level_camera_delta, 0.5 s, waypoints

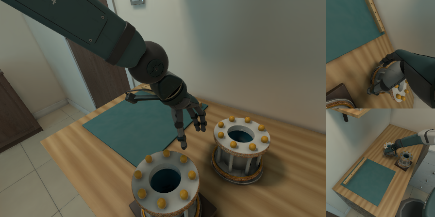R 38 321 327, 14 93 -34, 55 21 81, 80, tips 15 0 125, 21 94 126, 4 94 125. Base. Camera 425, -7 57 82, 99 13 0

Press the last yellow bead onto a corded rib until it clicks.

R504553489500501500500t500500500i500500500m500501500 B500500500
